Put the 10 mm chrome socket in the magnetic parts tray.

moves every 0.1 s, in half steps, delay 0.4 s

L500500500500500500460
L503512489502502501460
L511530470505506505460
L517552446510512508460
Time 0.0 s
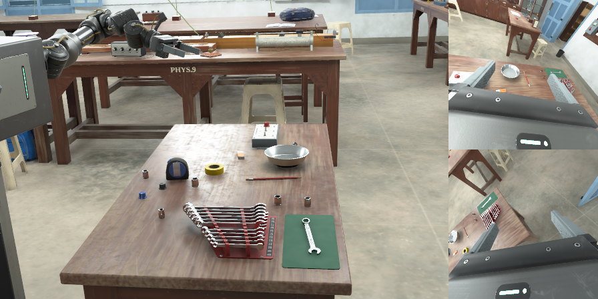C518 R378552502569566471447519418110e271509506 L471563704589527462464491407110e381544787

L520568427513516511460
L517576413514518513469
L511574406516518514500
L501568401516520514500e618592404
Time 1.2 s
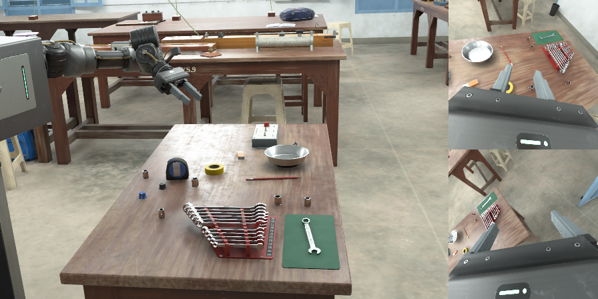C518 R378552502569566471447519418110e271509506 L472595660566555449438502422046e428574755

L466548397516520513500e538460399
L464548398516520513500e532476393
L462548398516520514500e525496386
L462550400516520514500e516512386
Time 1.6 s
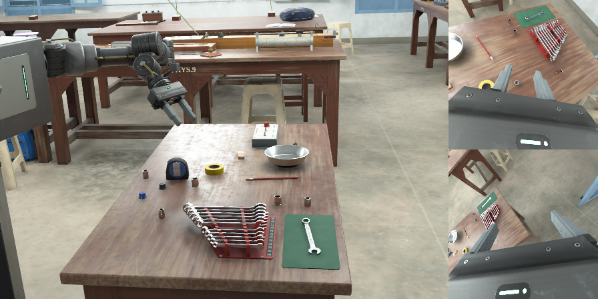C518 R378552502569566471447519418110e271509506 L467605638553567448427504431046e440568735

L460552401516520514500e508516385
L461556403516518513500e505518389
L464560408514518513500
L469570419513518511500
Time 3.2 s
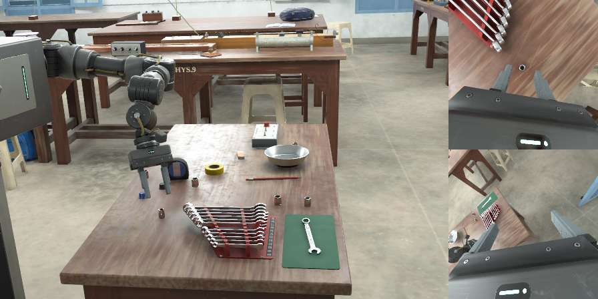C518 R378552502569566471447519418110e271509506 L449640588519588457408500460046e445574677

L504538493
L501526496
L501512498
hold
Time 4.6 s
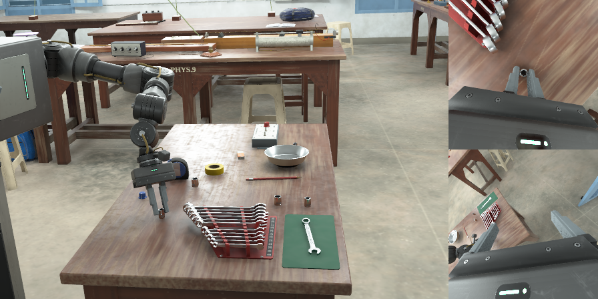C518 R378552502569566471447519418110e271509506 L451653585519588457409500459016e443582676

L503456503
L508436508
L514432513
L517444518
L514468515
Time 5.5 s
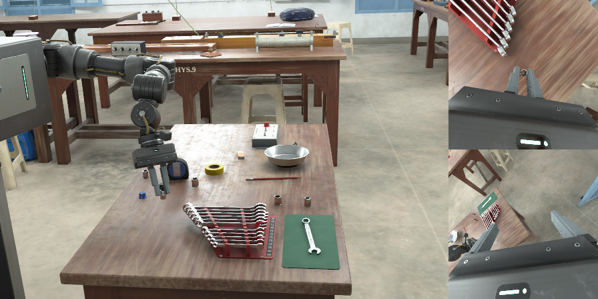C518 R378552502569566471447519418110e271509506 L453638588519588457409500459015e445573678

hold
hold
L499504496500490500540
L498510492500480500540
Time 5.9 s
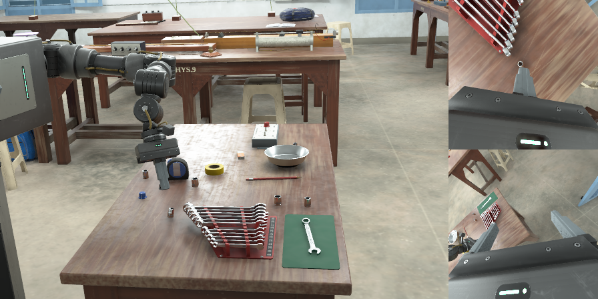C518 R378552502569566471447519418110e271509506 L454636589519588457409500459000e446572679

L499516488500472500540
L501520489500468500534
L501522489500466500500
L502524493502468500500
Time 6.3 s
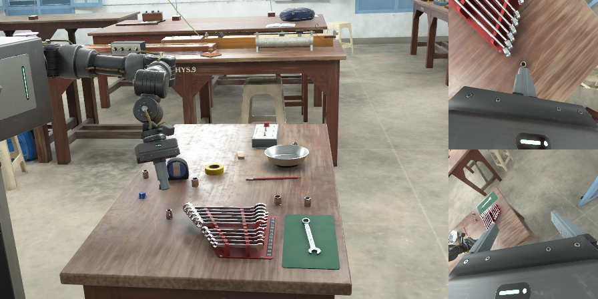C518 R378552502569566471447519418110e271509506 L454636588520588457410500457000e445572678

L505526495502472500500
L505528495501476498500
L507536494500484498500
L506544492500494500500
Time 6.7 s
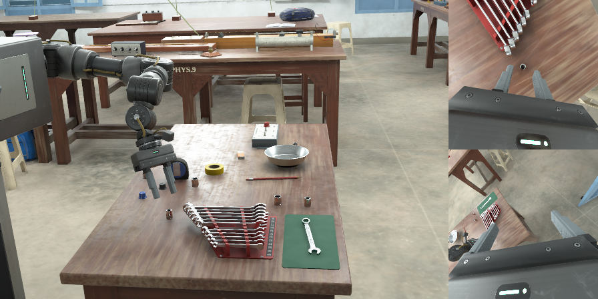C518 R378552502569566471447519418110e271509506 L454640586529588462421499438041e444574672

L509538494
L505526497
L502512500
hold
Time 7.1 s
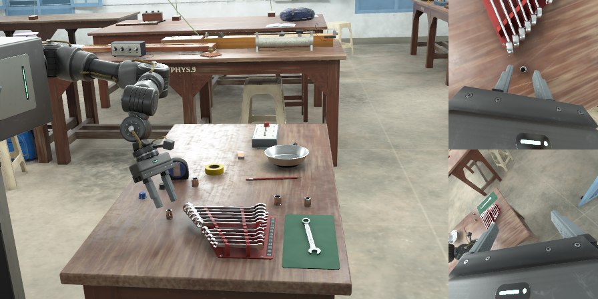C518 R378552502569566471447519418110e271509506 L455647585535588469433500426041e441578666

hold
hold
L500500500500500500460
L500500500500500500460
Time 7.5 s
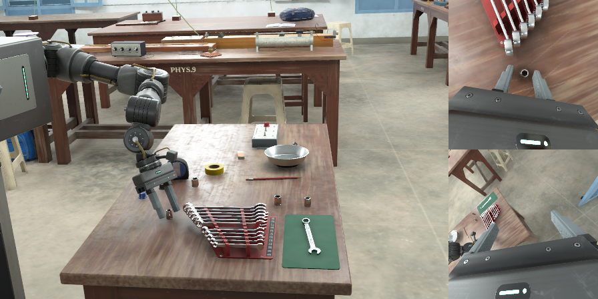C518 R378552502569566471447519418110e271509506 L457653584535588469433500426041e440581665

L500500500500500500460
L500500500500500500471
hold
hold
L500496500
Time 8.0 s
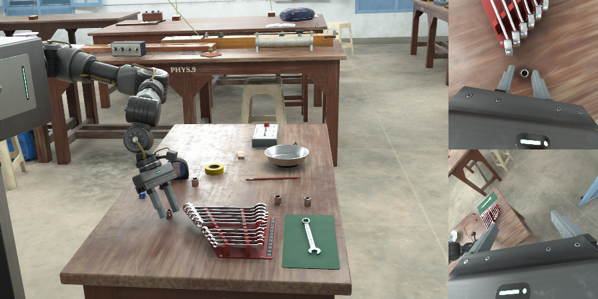C518 R378552502569566471447519418110e271509506 L456653584535588469433500426029e440581665

L500484500
L500466502
L505442505
L509426510e513442509
L515434517e514434515
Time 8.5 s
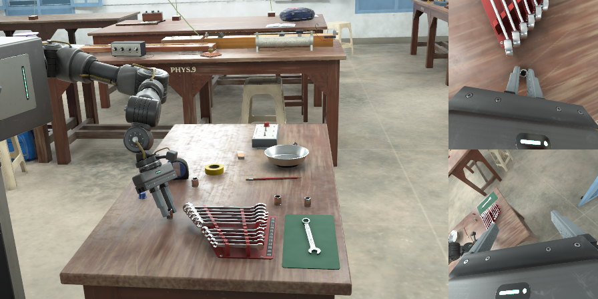C518 R378552502569566471447519418110e271509506 L457653584535588469433500426016e440581665

L518452520e513442519
L514476513e507468513
Le503486503
hold
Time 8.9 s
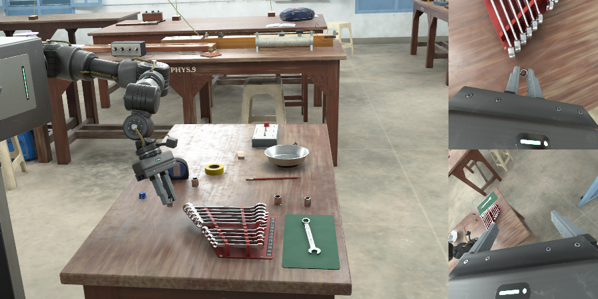C518 R378552502569566471447519418110e271509506 L457642585535588469433500426016e442574666

L500500500
L503498503
L515494519500498500500
L533490539500494500500
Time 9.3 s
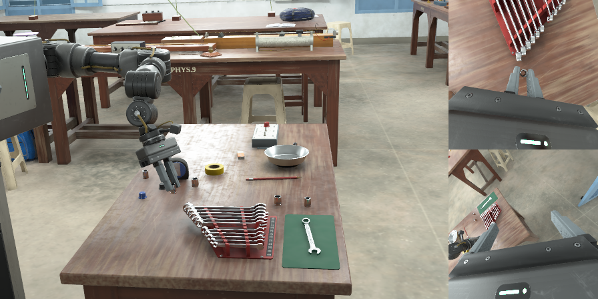C518 R378552502569566471447519418110e271509506 L460636587535588469433500426016e443566668

L553490561498490499500
L567488576498488499500
L573490585500486498500
L573490585500486498500
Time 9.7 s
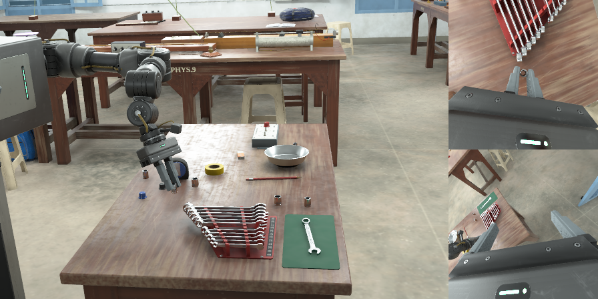C518 R378552502569566471447520418110e271509506 L461635588535588469433500425016e444566669

L573494583500488498500
L573494583500488498500
L573496585500486500500
L574498586500486498500
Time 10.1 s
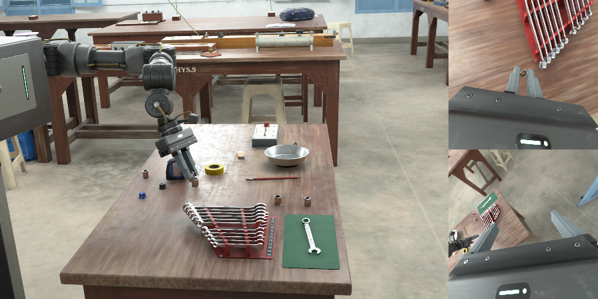C518 R378552502569566471447519418110e271509506 L474633603538588471440500420016e447565683

L573498585500486498500
L573498583500486498500
L573498583500486498500
L571500583500486498500
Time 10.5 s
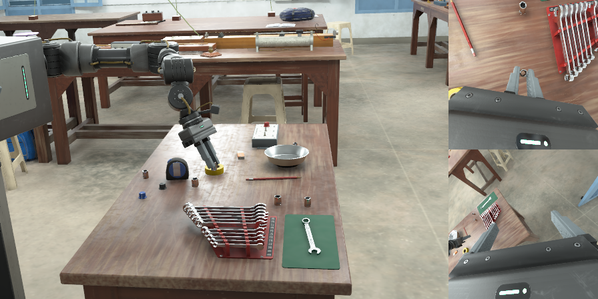C518 R378552502569566471447520418110e271509506 L487632618541587474446500416016e448564696

L572504587500486498500
L573504585500488498500
L573504585500488498500
L573504583500486498500
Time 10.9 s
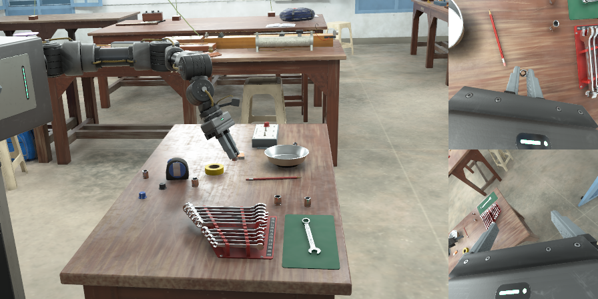C518 R378552502569566471447519418110e271509506 L504631637545587479456501410016e448564707

L571506583500486498500
L570510581500486498500
L567514578499488496500
L561516569500492498500
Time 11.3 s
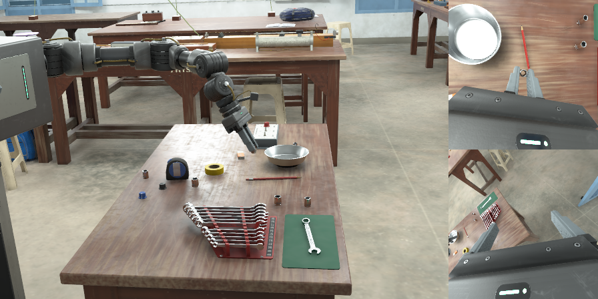C518 R378552502569566471447519418110e271509506 L519632655547587482464500407016e447565713

L546516552500494498500
L529514532
L512510514
L503502503
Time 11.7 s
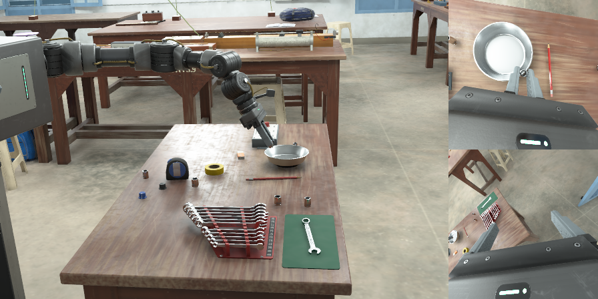C518 R378552502569566471447519418110e271509506 L534635672549586486473500404016e447566711

hold
hold
L500522500
L500542500500500502500
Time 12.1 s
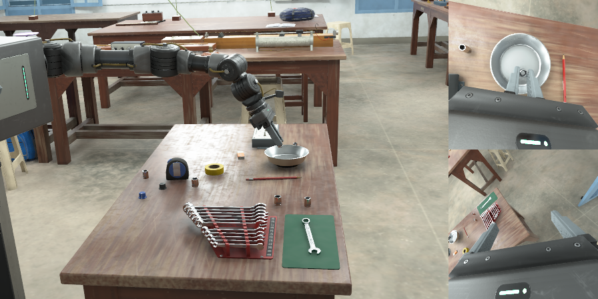C518 R378552502569566471447519418110e271509506 L541638680550586487476500403016e447568705

L500552500
L501546498
L500534500
L500520500
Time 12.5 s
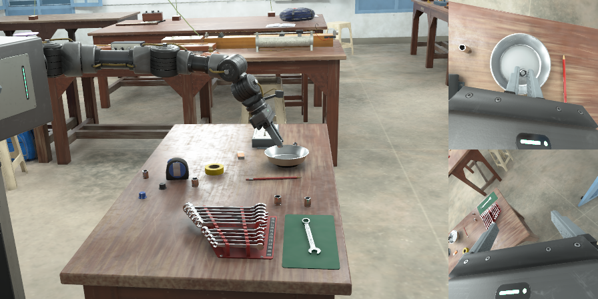C518 R378552502569566471447519418110e271509506 L541639680550586487476500403016e447569705

L500508502
hold
hold
hold
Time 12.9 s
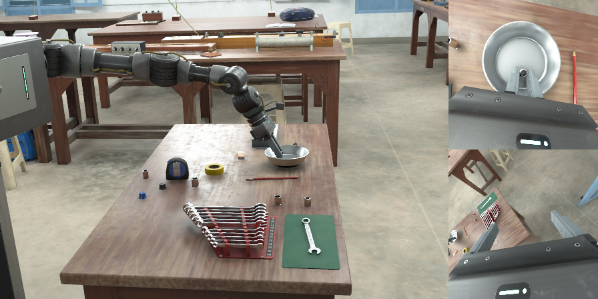C518 R378552502569566471447519418110e271509506 L541649680549586488476500403016e447575699

L500502500500502500526
hold
hold
hold
hold
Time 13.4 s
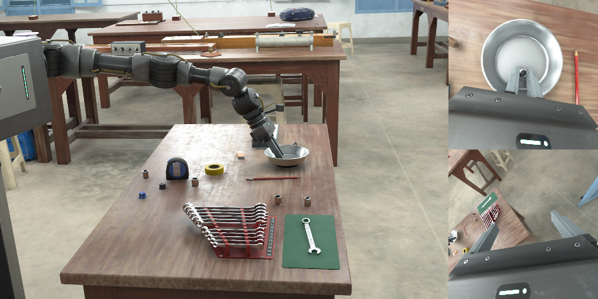C518 R378552502569566471447519418110e271509506 L541649680550586488476500403016e447576698

hold
L498488500
L498470500
L494448501
L488426501
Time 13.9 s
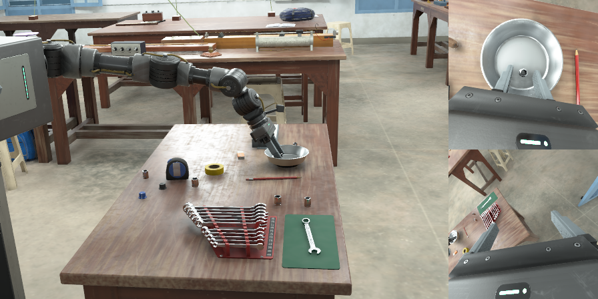C518 R378552502569566471447519418110e271509506 L541650680550586487475500403042e447576699

L479416505
L473410507
L471424507500500502500
L477438506
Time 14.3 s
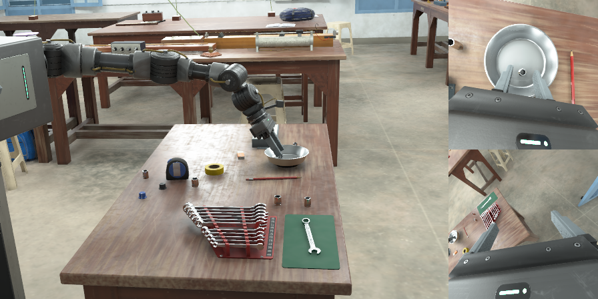C518 R378552502569566471447519418110e271509506 L541644680550586487475500403042e447572704

L484462504
L492484502e500482506
hold
hold
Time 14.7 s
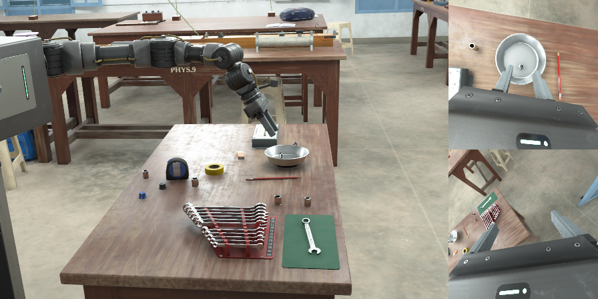C518 R378552502569566471447519418110e271509506 L536627681550586488475500403042e446562716

L500500500
hold
hold
hold
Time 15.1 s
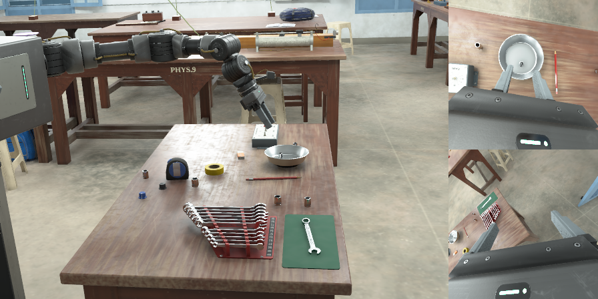C518 R378552502569566471447519418110e271509506 L534622682549586488475500403042e446558719

hold
hold
hold
hold
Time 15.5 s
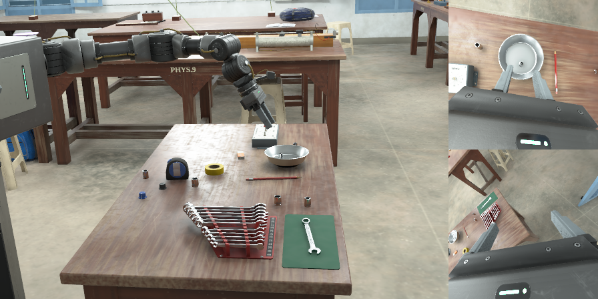C518 R378552502569566471447519418110e271509506 L534622682549586488475500403042e446558719

hold
hold
hold
hold
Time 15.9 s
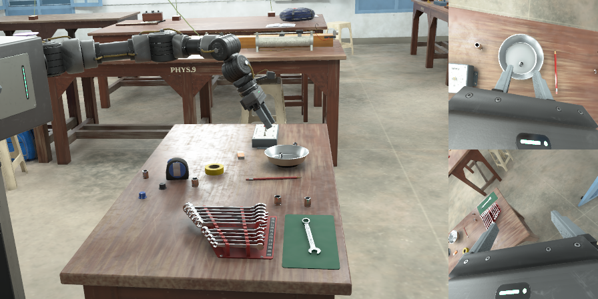C518 R378552502569566471447519418110e271509506 L534622682549586488475500403042e446558719

done
